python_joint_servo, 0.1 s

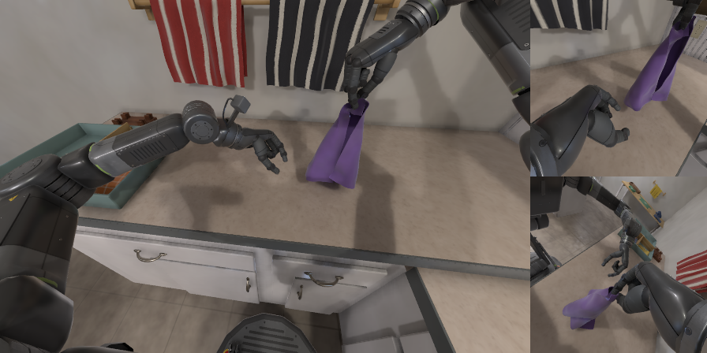R joints 110 26 -69 56 123 -104 -54, 502 -127 277, 0 0 -100, -19 98 0, 0, tips 8 47 121, 21 49 123, 7 45 63, -10 43 56, -22 42 51. L joints 84 46 -72 110 87 -50 59, 465 25 120, -23 -63 -74, -94 33 0, 24, tips 15 -20 124, 15 -74 125, 7 -44 75, -10 -40 66, -21 -39 60. Torso joints 300. Base. Head 8 42. Camera 93 12 429, 71 10 -69, 14 -99 0
right.servo_j([1.911, 0.450, -1.206, 0.977, 2.147, -1.810, -0.942])
right.gripper.move(0.000)
right.move_thumb(0.008, 0.047, 0.121)
right.move_index(0.021, 0.049, 0.123)
right.move_middle(0.007, 0.045, 0.063)
right.move_ring(-0.010, 0.043, 0.056)
right.move_little(-0.022, 0.042, 0.051)
left.servo_j([1.462, 0.802, -1.249, 1.918, 1.518, -0.875, 1.024])
left.gripper.move(0.024)
left.move_thumb(0.015, -0.020, 0.124)
left.move_index(0.015, -0.074, 0.125)
left.move_middle(0.007, -0.044, 0.075)
left.move_ring(-0.010, -0.040, 0.066)
left.move_little(-0.021, -0.039, 0.060)
torso.move(0.300)
base.move(0.000, 0.000, 0.000)
head.move(0.139, 0.732)

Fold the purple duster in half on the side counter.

right.servo_j([1.912, 0.455, -1.206, 0.983, 2.145, -1.803, -0.930])
right.move_thumb(0.017, 0.058, 0.116)
right.move_index(0.020, 0.036, 0.116)
right.move_middle(0.007, 0.044, 0.063)
left.servo_j([1.463, 0.802, -1.250, 1.920, 1.513, -0.874, 1.031])
left.move_thumb(0.015, -0.021, 0.124)
